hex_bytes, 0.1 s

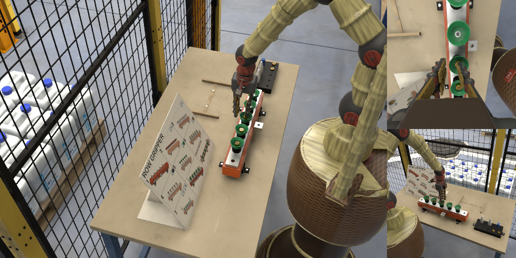R 169 1161 1208, 0 100 1, 95 0 -31, 27. Base. Camera 2136, -2 72 69, 100 2 0

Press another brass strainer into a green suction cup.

7FC809834800800800CC4800800800
